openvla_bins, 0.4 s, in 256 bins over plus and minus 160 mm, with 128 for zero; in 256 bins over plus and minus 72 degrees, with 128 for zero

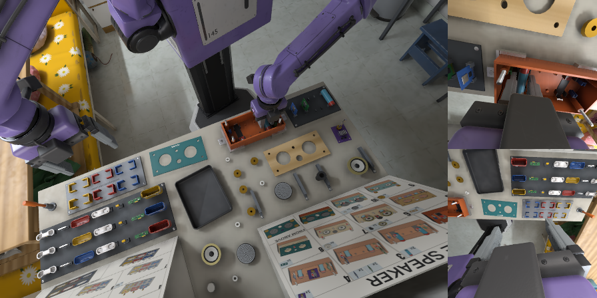R -283 12 459, 11 36 93, -83 54 -11, 94. L 141 -92 734, 11 36 93, -93 36 -3, 25. Base. Camera 685, -11 -36 -93

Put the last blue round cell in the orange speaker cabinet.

128 128 128 128 128 128 255 128 106 78 128 128 128 69 128 128 128
